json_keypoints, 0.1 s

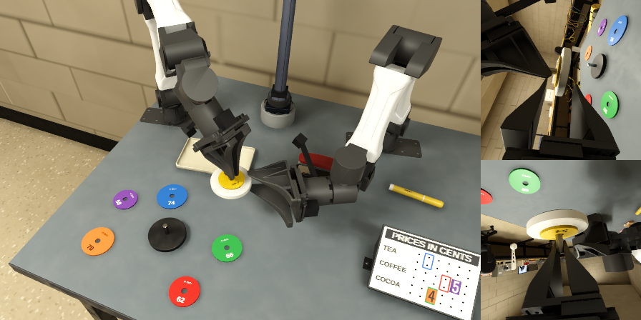R 384 -53 166, 37 62 -70, -86 51 -1, 9. L 372 -12 139, 30 -95 0, 0 0 -100, 40. Camera 854 60 711, -68 -14 -72, -19 98 -1
{"right": {"points": [339.5, -127.1, 249.8, 396.3, -60.6, 166.2, 371.0, -45.7, 166.0]}, "left": {"points": [335.7, 102.2, 138.7, 371.5, -12.3, 108.6, 371.6, -12.3, 169.1]}}

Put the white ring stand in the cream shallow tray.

{"right": {"points": [339.5, -127.3, 249.7, 392.2, -58.5, 166.1, 374.9, -48.4, 165.9]}, "left": {"points": [335.4, 102.3, 138.7, 371.0, -12.3, 107.0, 371.0, -12.3, 170.5]}}
